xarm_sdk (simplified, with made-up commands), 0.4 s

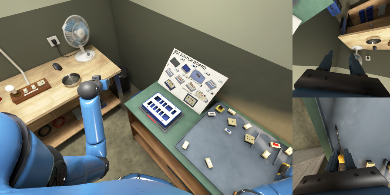R 302 -640 42, 5 -4 -100, 59 81 0, 22. L 543 358 289, 75 23 -62, -30 95 0, 50. Base. Camera 102 15 824, 58 13 -80, 21 -98 0
right.set_servo_cartesian([302.0, -640.4, 42.5, -179.7, 3.6, 144.1])
right.set_gripper_position(200)
left.set_servo_cartesian([542.6, 358.0, 289.1, -179.9, 51.4, -162.5])
left.set_gripper_position(457)
base.move(0.0, 0.0, 0.0)

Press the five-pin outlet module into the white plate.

right.set_servo_cartesian([345.9, -620.1, 104.4, -178.9, 2.7, 168.2])
right.set_gripper_position(562)
left.set_servo_cartesian([542.4, 358.2, 288.9, -179.8, 51.4, -162.4])
base.move(0.0, -0.1, 0.0)
